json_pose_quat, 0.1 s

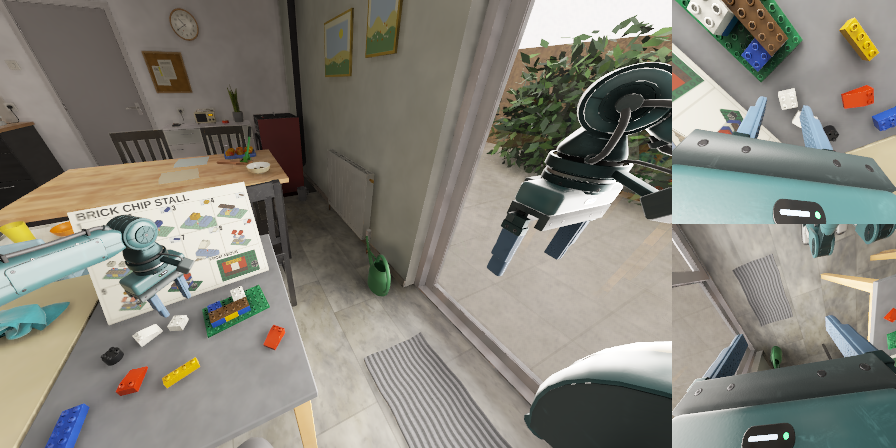R 274 -382 315, 0 0 -100, 0 100 0, 110. L 574 241 85, 0 -1 -100, -77 64 0, 48. Base. Camera 114 -27 541, 80 -25 -54, -30 -95 0
{"right": {"position": [0.274, -0.382, 0.315], "rotation": [0.000, 0.000, -1.000, 0.000], "gripper": 0.110}, "left": {"position": [0.574, 0.241, 0.085], "rotation": [0.002, 0.427, -0.904, 0.003], "gripper": 0.048}, "base": [0.000, 0.000, 0.000]}

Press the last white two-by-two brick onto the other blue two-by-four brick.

{"left": {"position": [0.570, 0.259, 0.060], "rotation": [0.000, 0.464, -0.886, 0.000]}}
